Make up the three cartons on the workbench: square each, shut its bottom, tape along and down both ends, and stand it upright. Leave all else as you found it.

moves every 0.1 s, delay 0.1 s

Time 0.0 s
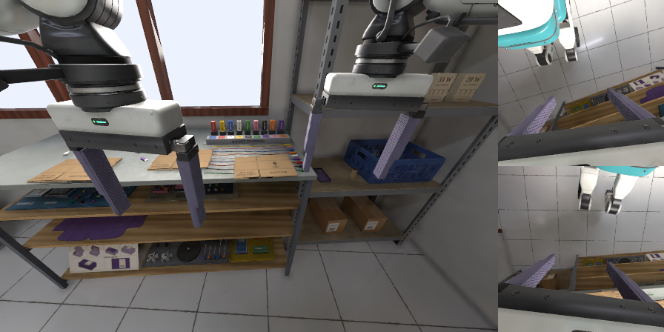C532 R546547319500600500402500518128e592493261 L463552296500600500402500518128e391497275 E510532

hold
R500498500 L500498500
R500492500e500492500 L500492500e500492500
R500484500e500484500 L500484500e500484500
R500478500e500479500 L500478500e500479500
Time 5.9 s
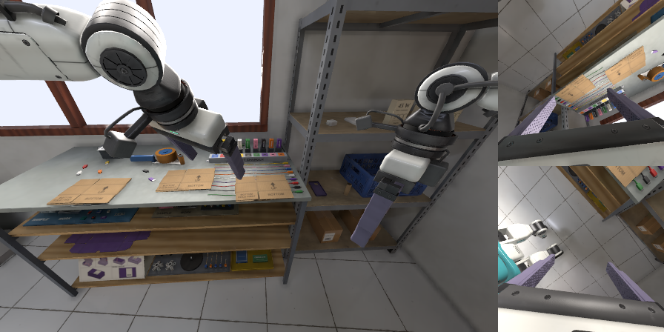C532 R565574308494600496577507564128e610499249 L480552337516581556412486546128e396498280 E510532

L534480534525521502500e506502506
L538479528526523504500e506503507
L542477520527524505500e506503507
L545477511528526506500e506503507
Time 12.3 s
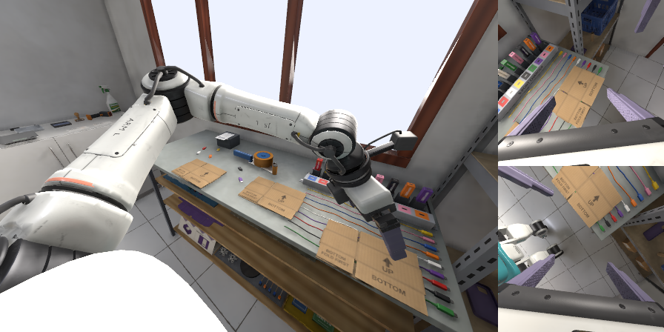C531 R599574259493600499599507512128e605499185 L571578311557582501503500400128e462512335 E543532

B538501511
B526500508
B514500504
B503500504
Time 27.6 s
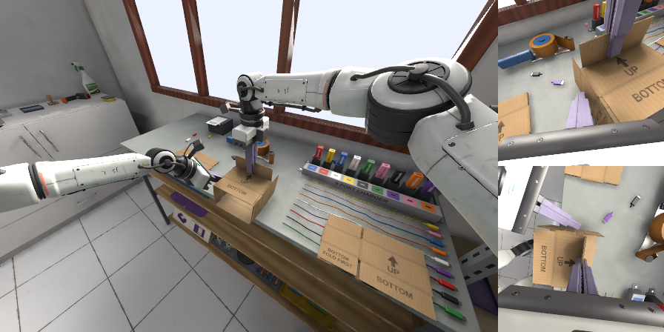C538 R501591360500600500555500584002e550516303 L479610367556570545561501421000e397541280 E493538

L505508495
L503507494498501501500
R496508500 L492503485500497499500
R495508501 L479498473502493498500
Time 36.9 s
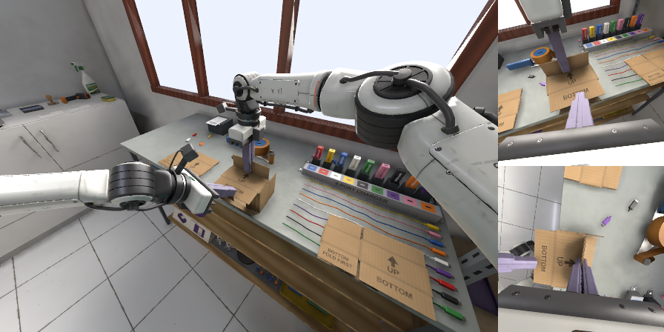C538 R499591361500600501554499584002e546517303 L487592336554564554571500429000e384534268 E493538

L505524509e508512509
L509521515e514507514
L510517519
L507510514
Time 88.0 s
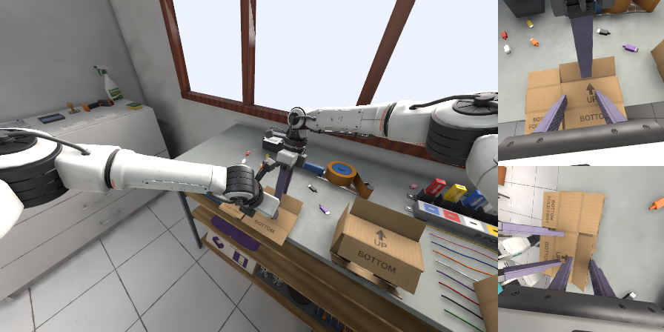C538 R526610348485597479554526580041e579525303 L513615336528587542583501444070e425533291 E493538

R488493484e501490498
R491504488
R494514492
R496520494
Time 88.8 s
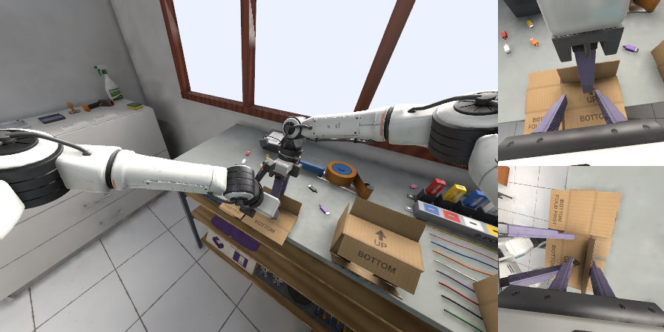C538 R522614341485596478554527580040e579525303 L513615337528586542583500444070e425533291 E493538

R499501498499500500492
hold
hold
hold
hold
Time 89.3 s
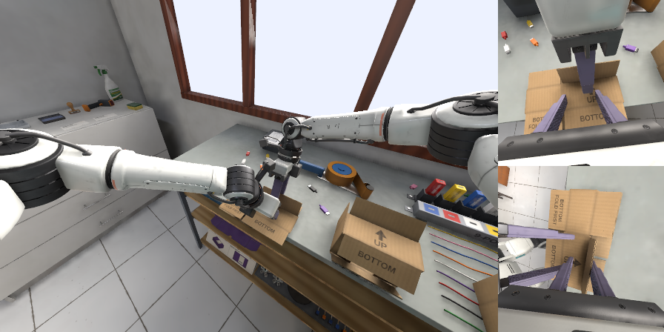C538 R521614341485596477554527579040e579525303 L513615337528586542583500444070e425533291 E493538

R499500499500499500492
hold
R499500498500500500495
hold
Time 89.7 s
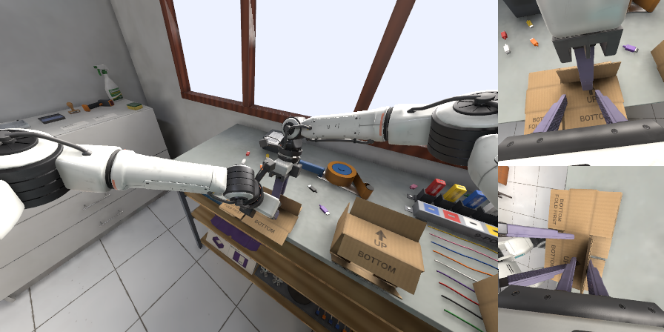C538 R522614341485596478554527580025e579525303 L513615337528587542583500444070e425533291 E493538

hold
R498500498499499501492
R500501501
R500503502498499501494
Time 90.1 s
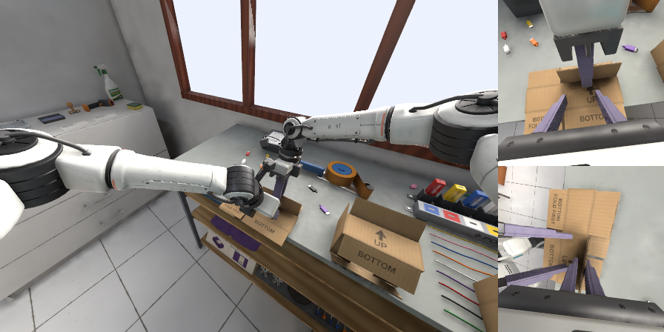C538 R522614342485597479554526580015e579524303 L513615336528587542583500444070e425533291 E493538

R502503505
R503503506499500500496
hold
R501501502500500500497
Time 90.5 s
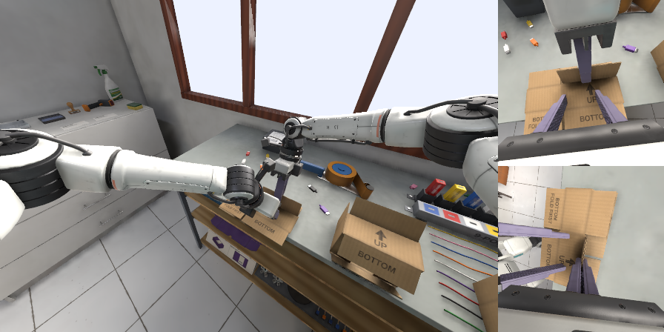C538 R523615343485596477554528580003e578527304 L513615337528586542583500444070e425533291 E493538

R501501502
hold
hold
hold
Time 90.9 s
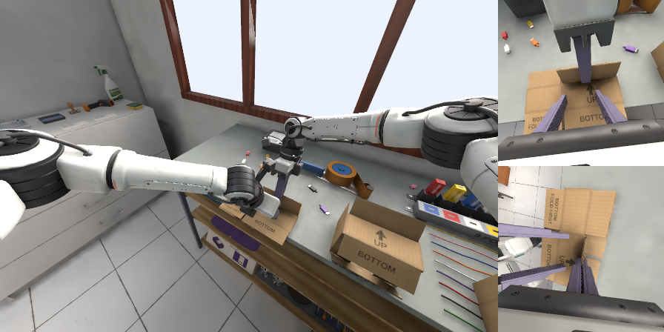C538 R523615344484596476554528579002e578527304 L513615337528586542583500444070e425533291 E493538

L491496507500502500460
L481489515501504498460
L474489524504509495460
L471495528507513493500e462504488
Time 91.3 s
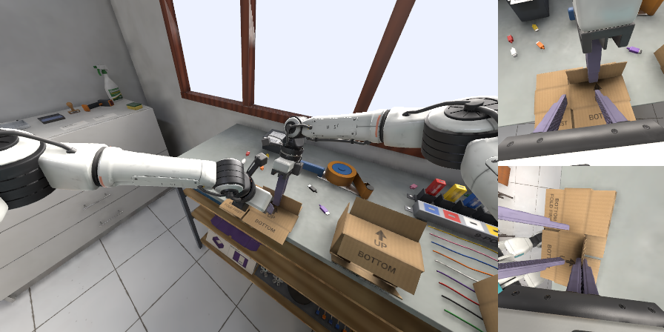C538 R523615344484596476554528580002e578527304 L508612341532585542581499441070e421532290 E493538

L468499531508515492460
L469499531508515492460
L471501529508514493500
L476502525507512494500
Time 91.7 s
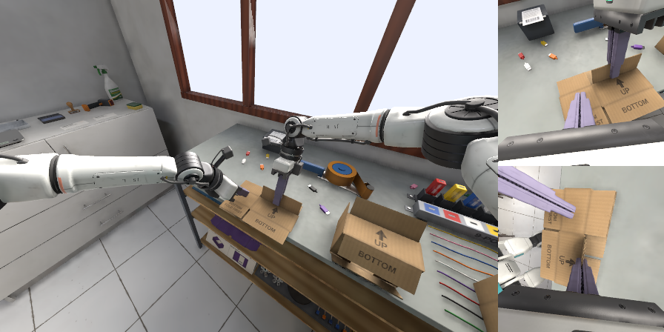C538 R524615344484596477554528580002e578527304 L495611354550576542566499425000e405535284 E493538

L485506515505507496500
R500499500501500500500 L494510505502503499500
R499492501502500499500 L498505501
R498483502504500498500 L498498502
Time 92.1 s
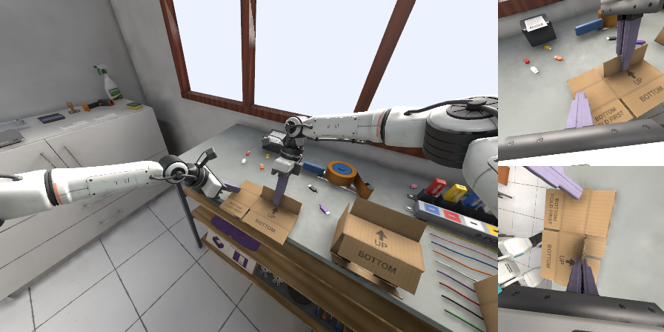C538 R524614344485596477554527580002e578526303 L489614359557571541559500419000e399544281 E493538

R495479503504500497500 L497496502
R493479504504500498500 L496497502
R491480506505500498500 L495499502
R490480507505501498500 L496500501
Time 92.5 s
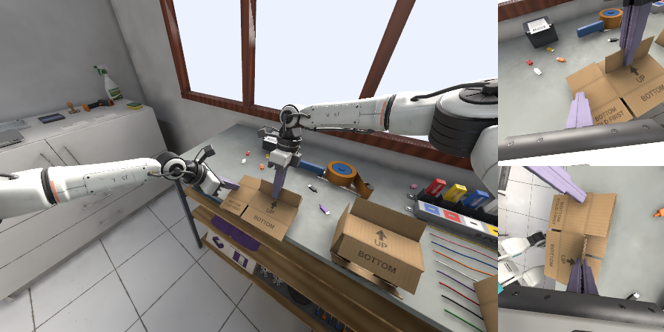C538 R522607345489598481554522581002e577521303 L488612361557570542559500419000e399543281 E493538

R488481508505501498500 L496501501
R487482510505501499500 L496502501
R485485511505501499500 L496503501
R484486512505501499500 L496503500
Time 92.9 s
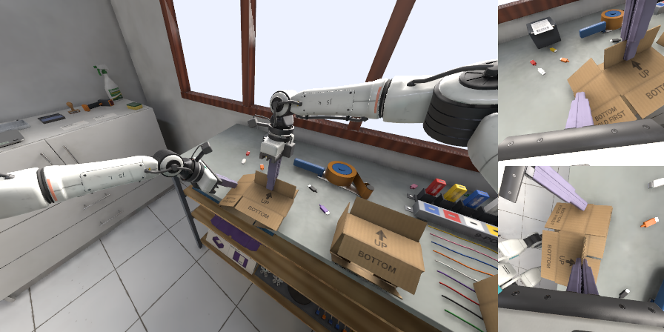C538 R517599347493599487555515582002e572516302 L486610362557570542559500419000e398543280 E493538

R483489512505501498500 L497504500
R482491512505501498500 L497504501
R480494512505500498500 L496505501
R479496512504499498500 L495506501
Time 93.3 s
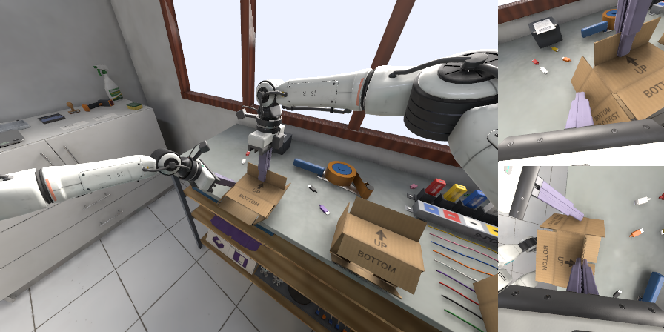C538 R510593353497600494556506582002e564514303 L484610364557570542559500419000e398544280 E493538

R478500512504499498500 L495507501
R479503510503499499500 L497508501
R486505506502499500500 L499508499
hold
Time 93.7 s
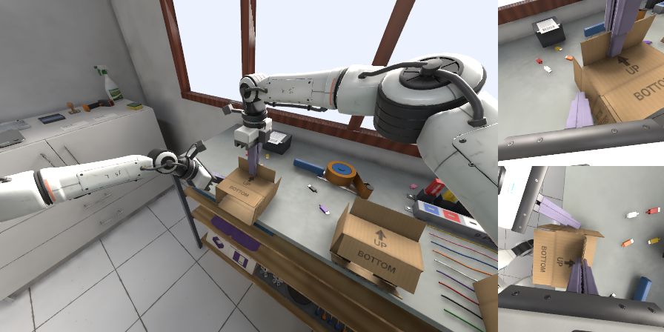C538 R503591358501600500556500583002e553515303 L481610366557570543559501420000e397545280 E493538

R496507499500499501500
hold
L501505494499500501500
R496507499 L490501484500497499500
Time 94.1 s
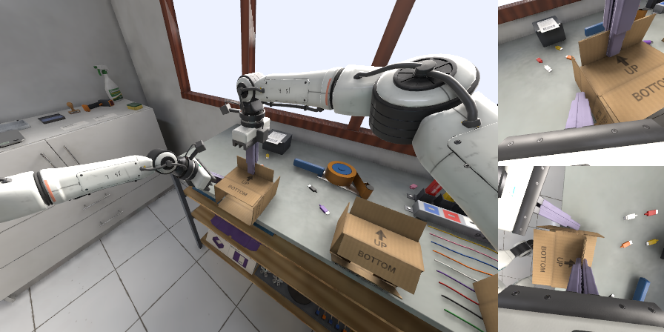C538 R502591358501600501556499583002e551516303 L481610366557570543560501420000e397546279 E493538

R496507501 L478496473502493497500
R496507503 L471490468503491496500
R497507502 L470488468503490496500
L470489469503490496500
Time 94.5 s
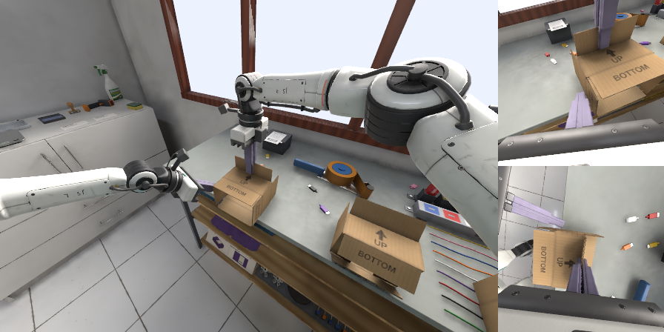C538 R500591359501600500555500583002e550516303 L471608355555566552569501427000e386540271 E493538

L473489472503490496500
L486493486502493497500
R500507501 L500497503501497498500
L510500513
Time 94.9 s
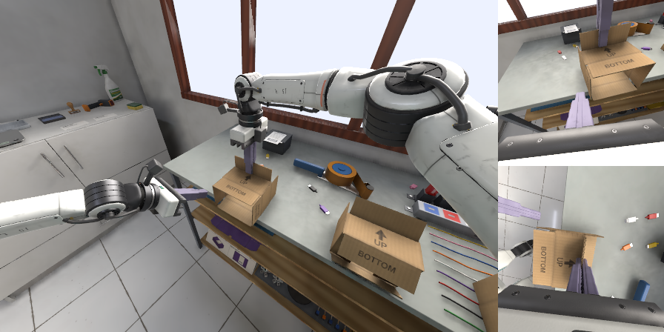C538 R500591359501600500555499583002e549516303 L462604346551560561577500436000e374542256 E493538

L515501514
L523501501
L530501487e509512510
L531503487e510512511
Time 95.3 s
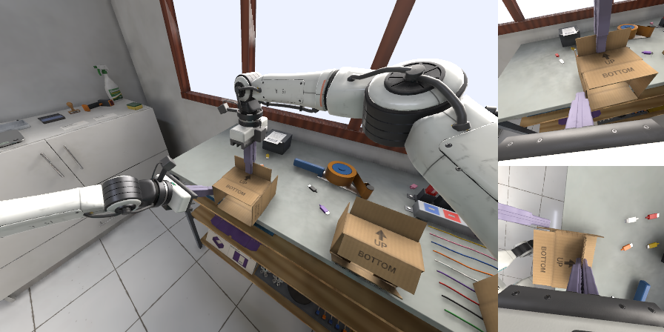C538 R500591359501600500555500583002e549517303 L468604349551560561577500436000e378544261 E493538

L530505494e515513515
L528509502e517512517
L525512510e519511518
L519515518e520508518
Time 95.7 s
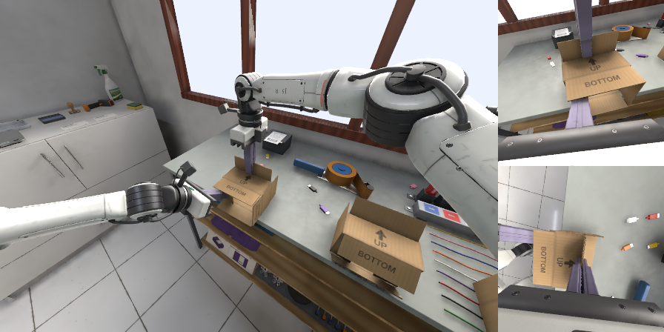C538 R500591359501600500555500583002e549516303 L482606347551560562577500437000e383549267 E493538

L511515524500500500500e519506516
L502515526e514502512
L497511522
L499501496500501500500
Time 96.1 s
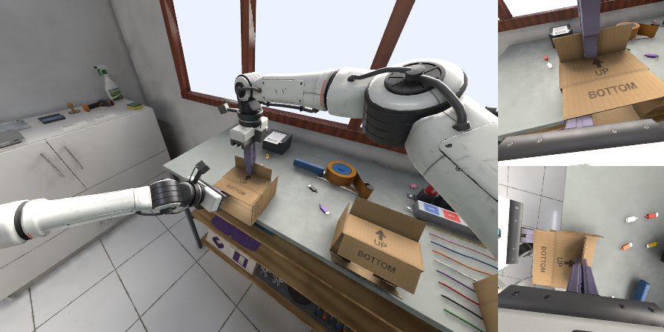C538 R500591359501600500556499583002e549517303 L486611356551560562577500436000e391552274 E493538

L504493467500503500500
L506488453500503500500e483501484
L508488451500503500500e485501485
L512489452e490503489
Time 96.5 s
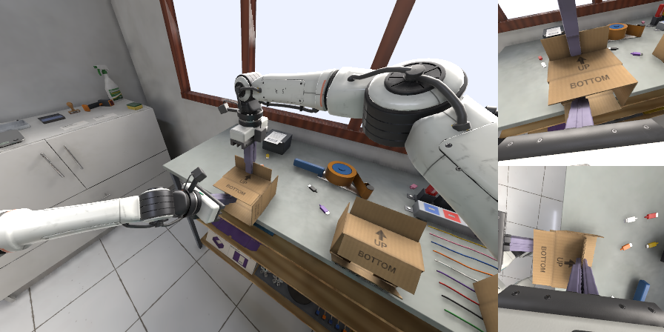C538 R500591359501600500556499583002e549517303 L487608342553560560575500434000e387552270 E493538

L515490454
L519491458
L524494463
L530497470
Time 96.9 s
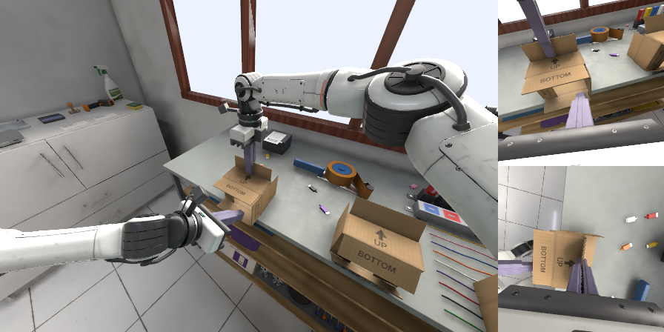C538 R500591359501600500556499583002e549517303 L494604323554560559574500433000e384555267 E493538

L532499480e526511520
L527501501
L517501521
L493501530
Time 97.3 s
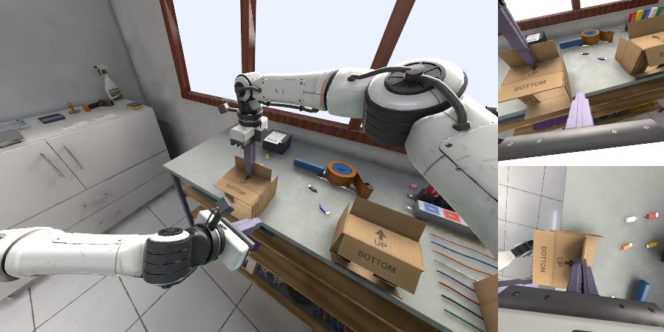C538 R500591359501600500556499583002e549516303 L506603318554560559574500433000e394560274 E493538

L474500530
L474502527e482486490
L483505527
L493510527
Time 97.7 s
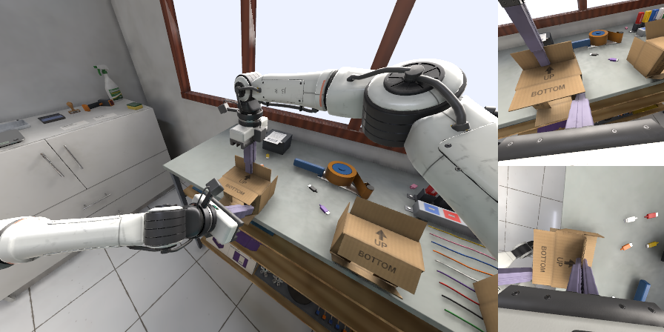C538 R500591359501600500557499582002e549517303 L500604330555560559573499432000e391556272 E493538

L501513527
L509515523
L516516519
L524513512
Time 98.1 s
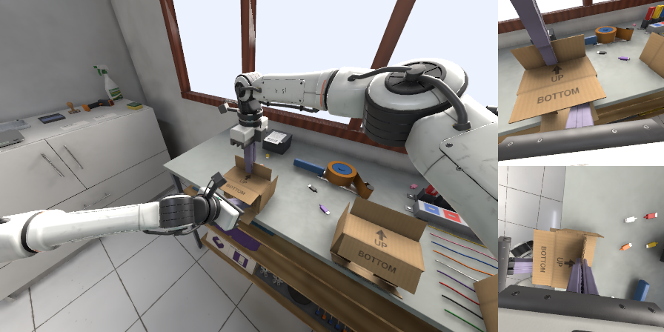C538 R500591359501600501556499583002e549516303 L500608339554560559574500433000e394557275 E493538

R499507498 L526512505e525509513
L518507501
hold
hold
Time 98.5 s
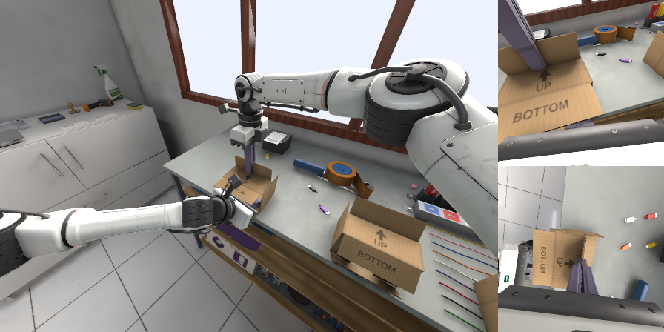C538 R500591360501600501555499583002e549516303 L508612343553560560574500433000e402560279 E493538

hold
L486501490499502501500
L469500480498503502500
L460498476498503502500
L460498478498503502500e464483475
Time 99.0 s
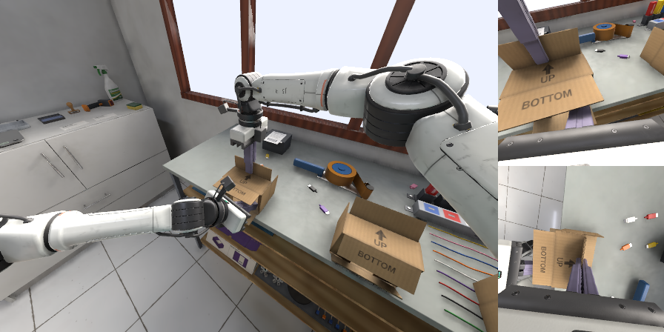C538 R500591359501600501556499583002e549516303 L504612340554561558573500432000e395559275 E493538

L463500480498503501500e468482475
L468505482498502501500e474488476
L481515489e487500485
L494524496
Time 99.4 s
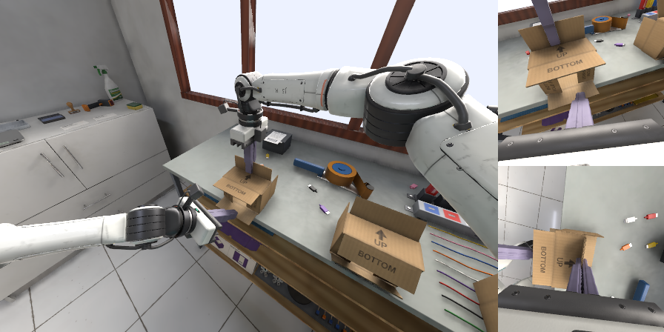C538 R500591359501600501556499583002e549516303 L486612329555564554570500429000e382553264 E493538

L499528499
L500526501
L503516507
L508504512500501500500
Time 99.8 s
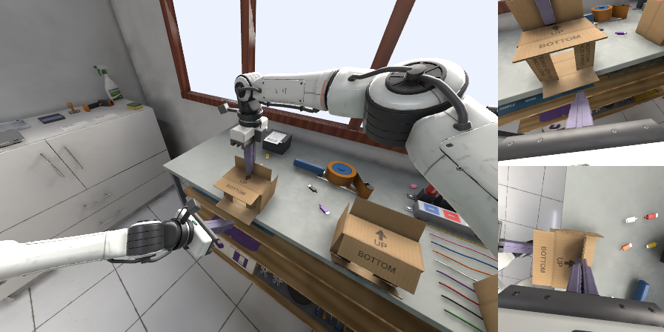C538 R500591359501600501556499583002e549516303 L484623328554564554570500429000e382559262 E493538

L510499515
L509498515
L506492509
L502484504e501488505
